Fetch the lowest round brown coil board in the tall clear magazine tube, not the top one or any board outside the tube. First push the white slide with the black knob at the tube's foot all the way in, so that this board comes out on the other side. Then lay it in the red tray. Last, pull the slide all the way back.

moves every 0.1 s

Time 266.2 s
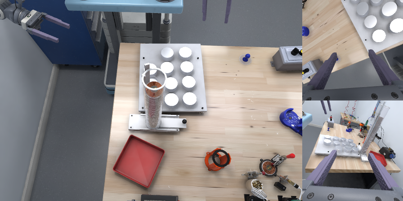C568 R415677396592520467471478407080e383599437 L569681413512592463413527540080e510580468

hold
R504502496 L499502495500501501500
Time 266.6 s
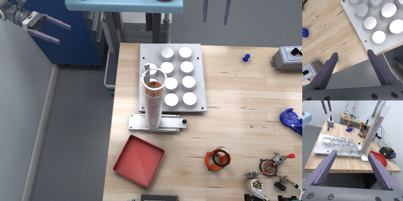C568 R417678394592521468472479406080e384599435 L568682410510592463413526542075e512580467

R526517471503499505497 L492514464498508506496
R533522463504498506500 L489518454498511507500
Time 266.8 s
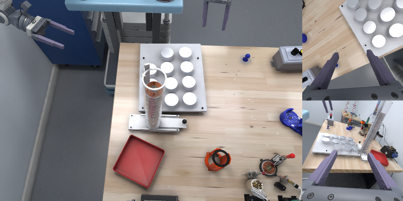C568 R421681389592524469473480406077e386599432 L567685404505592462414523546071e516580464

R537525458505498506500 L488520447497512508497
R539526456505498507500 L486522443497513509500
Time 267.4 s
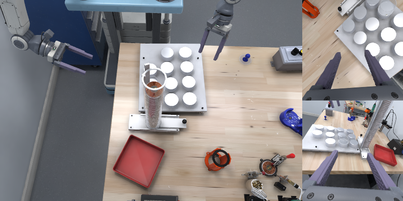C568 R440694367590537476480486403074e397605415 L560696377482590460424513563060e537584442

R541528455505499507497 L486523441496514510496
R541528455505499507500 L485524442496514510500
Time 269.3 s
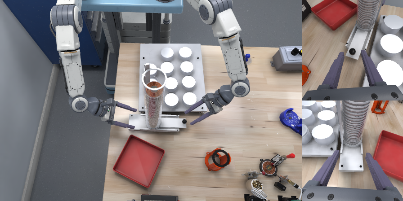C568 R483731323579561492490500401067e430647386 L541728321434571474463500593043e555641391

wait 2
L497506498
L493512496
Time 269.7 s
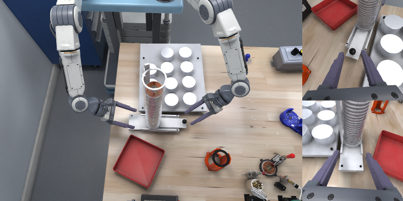C568 R483731323579561492490500401067e430647386 L541729321434571474463500593043e555641391

L489517495
L488518495499500500500
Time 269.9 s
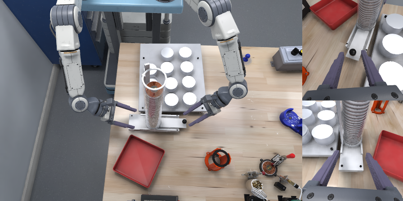C568 R483731323579561492490500401067e430647386 L539731321434571474463499593043e555643390

L488515495
L489513495
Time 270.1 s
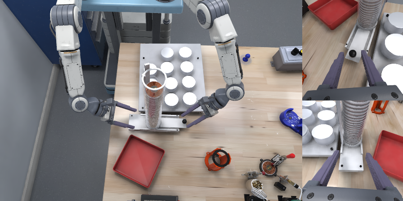C568 R483731323579561492490500401067e430647386 L537734320434570474463500593043e554645390

L492508497
hold
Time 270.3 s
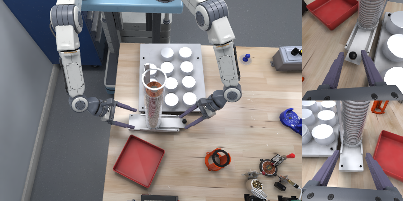C568 R483731323579561492490500401067e430647386 L536736319434570473463500593043e553646389

hold
L499501500500499500460
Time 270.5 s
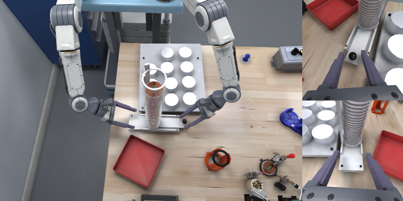C568 R483731323579561492490500401067e430647386 L535736319434570473463500593043e553646389

L500501500500499500460
L500500500500500500460
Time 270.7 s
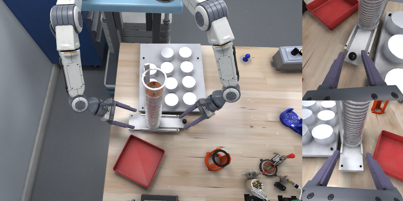C568 R483731323579561492490500401067e430647386 L535736319434570473462500593043e553646389

hold
hold
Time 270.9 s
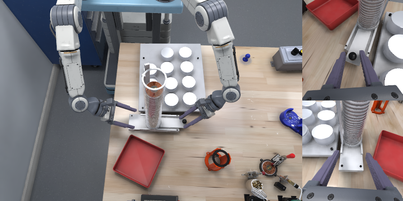C568 R483731323579561492490500401067e430647386 L535736319434570473462500593019e553646389

L500500500500500500481
hold
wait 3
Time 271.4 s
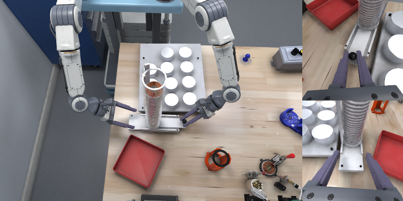C568 R483731323579561492490500401067e430647386 L535736319434570473462500593019e553646389

L491500500
L481500501
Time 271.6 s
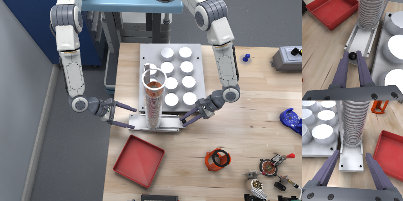C568 R483731323579561492490500401067e430647386 L534736319434570473462500593019e553646389

L470500501
L462500501
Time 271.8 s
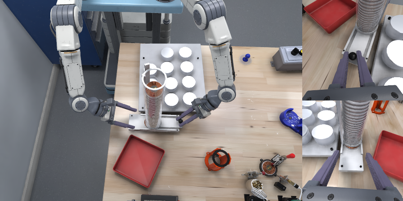C568 R483731323579561492490500401067e430647386 L530736319435571473462501593019e551644388

R500500500 L462500501
L462500501
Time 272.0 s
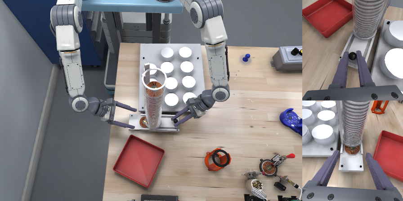C568 R483731323579561492490500401067e430647386 L526736319435571473462501592019e547642388

L468500501
L476500501
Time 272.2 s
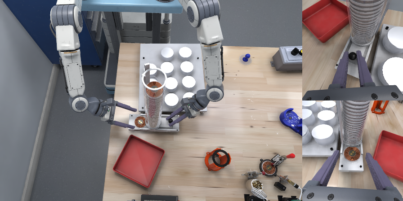C568 R483731323579561492490500401067e430647386 L520736320435571473462501593019e544640387

L485500500
hold
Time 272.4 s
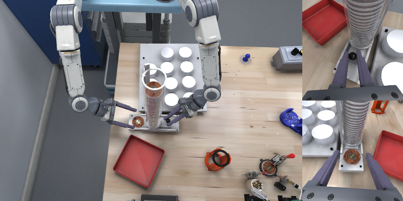C568 R483731323579561492490500401067e430647386 L517736320435571473462501593019e543639387

hold
hold
R503507500
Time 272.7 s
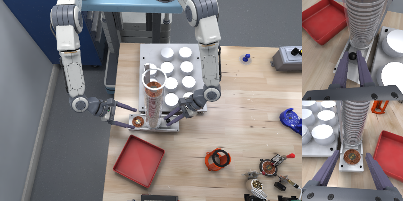C568 R483731323579561492490500401067e430647386 L517736320435571473462501593019e543639387

R507514499
R509520499
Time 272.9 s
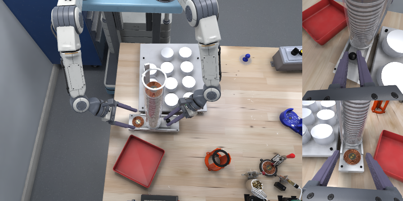C568 R484733323579561492490500401067e430649386 L517736320435571473462501593019e543639387

R509520498
R507517498
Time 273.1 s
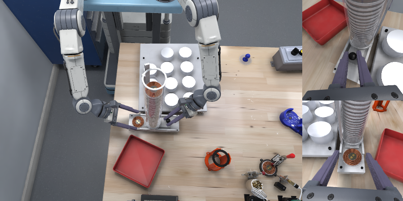C568 R485736323579561492490500401067e431652385 L517736320435571473462501593019e543639387

R506513499
hold
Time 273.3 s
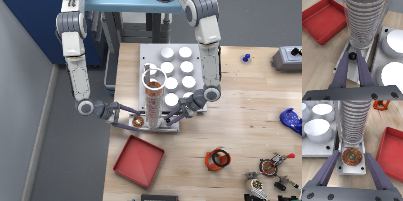C568 R486739322579561492490500401067e432655385 L517736320435571473462501593019e543639387

R502504500
hold
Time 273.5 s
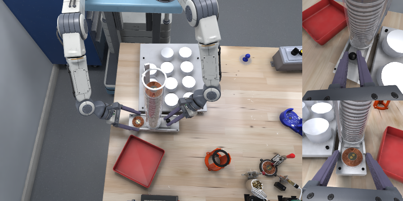C568 R487740322579561492490500401067e432656385 L517736320435571473462501593019e543639387

R500500500500500500460
R500500500500500500460
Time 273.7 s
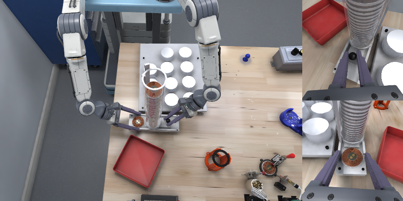C568 R487740322579561492490500401057e432656385 L517736320435571473462501593019e543639387

R499500500500500500490
R499500500500500500490
R499500500500500500490
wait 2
R500500500
hold
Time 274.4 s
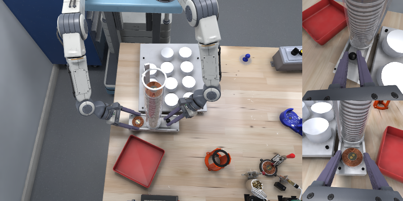C568 R487740322579561492490500401056e432656385 L517736320435571473462501593019e543639387

hold
R496492499
R492484497500501500500
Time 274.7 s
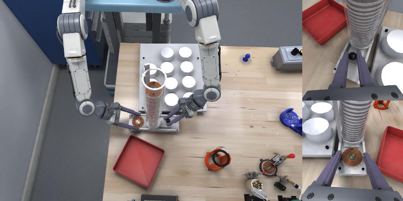C568 R487739322579561492490500401056e432655385 L517736320435571473462501593019e543639387

R489476490500504500500
R489474483500509500500
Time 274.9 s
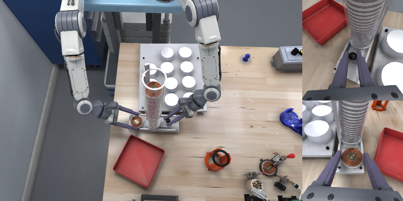C568 R485737322579561491489500401056e431652385 L517736320435571473462501593019e543639387

R493479475500514500500
R498486470500519500500
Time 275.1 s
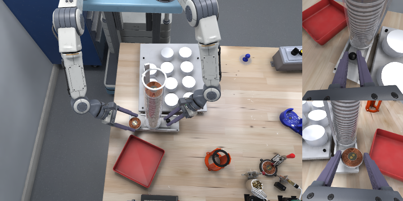C568 R483732318578561485482500402056e431649386 L517736320435571473462501593019e543639387

R501492467500521500500
R503495466500523500500
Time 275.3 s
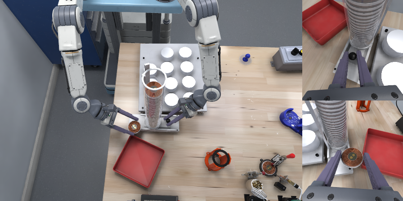C568 R484730312576561477470500404056e431648386 L517736320435571473462501593019e543639387

R503497465500523500500
R504499465500523500500
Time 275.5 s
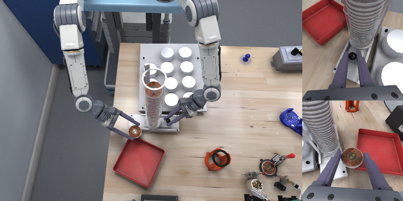C568 R484730307572561467458500409056e433647386 L517736320435571473462501593019e543639387

R503500465500523500500
R503502465500523500500
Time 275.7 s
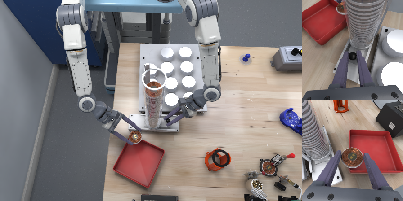C568 R485730301567561458447500415056e435648386 L517736320435571473462501593019e543639387

R503503465500523500500
R503505465499523500500
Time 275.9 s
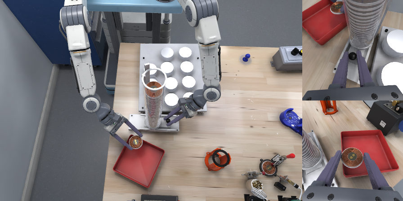C568 R485730295561561450437500423056e438649387 L517736320435571473462501593019e543639387

R503506468499522500500
R502505471500520500500
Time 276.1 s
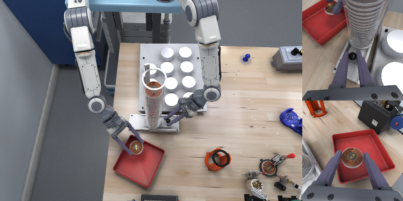C568 R485731290555561443427500431056e440652387 L517736320435571473462501593019e543639387

R502504477500516500500
R501503482500512500500
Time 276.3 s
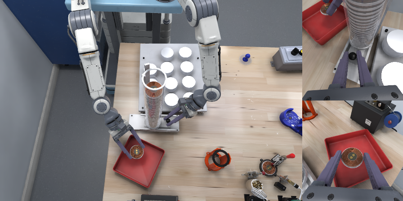C568 R486732285548561438421500439056e442655387 L517736320435571473462501593019e543639387

R501502489
hold
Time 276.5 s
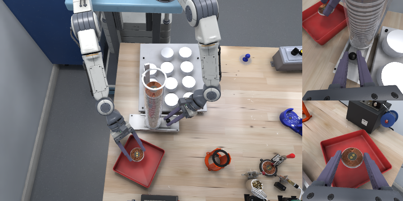C568 R486732283545561435418500443056e444657387 L517736320435571473462501593019e543639387

hold
hold
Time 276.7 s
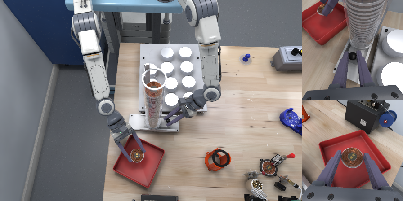C568 R486733283545561435417500444056e444657387 L517736320435571473462501593019e543639387

hold
hold
R500508500
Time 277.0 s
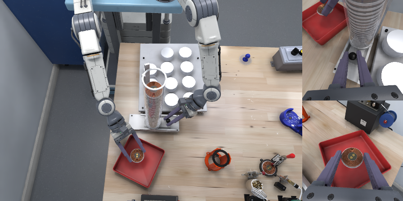C568 R486733283545561435417500444056e444657387 L517736320435571473462501593019e543639387

R499517500
R499526500499501500500
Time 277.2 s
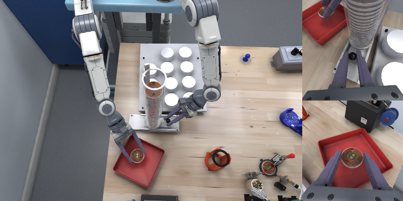C568 R486736283545561435417500444056e444659387 L517736320435571473462501593019e543639387

R499529500
R500526500
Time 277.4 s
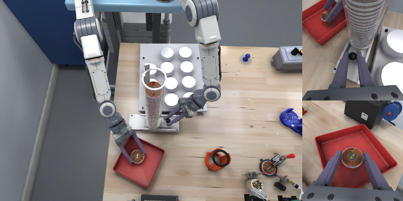C568 R486739283544561434417500444056e444663387 L517736320435571473462501593019e543639387

R500521500
hold
